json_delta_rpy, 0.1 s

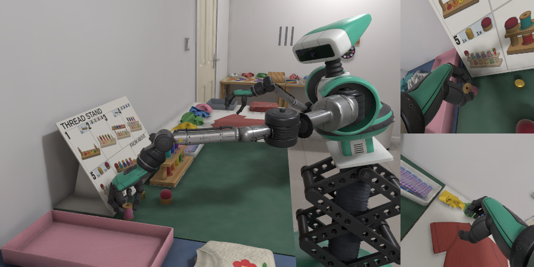R 522 -296 129, 40 -3 -92, 91 -8 40, 47, tips 14 16 124, 21 78 125, 4 78 125, -13 78 122, -28 80 110. L 701 589 36, 1 0 -100, -91 -42 -1, 18, tips 15 -28 124, 24 -60 125, 6 -62 125, -9 -40 58, -21 -39 53. Base. Camera 331 1307 496, 21 -93 -30, -97 -22 1

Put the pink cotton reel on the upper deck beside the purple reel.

{"left": {"position": {"x": 0.0, "y": 0.0, "z": 4.0}, "grip": 0.03}}
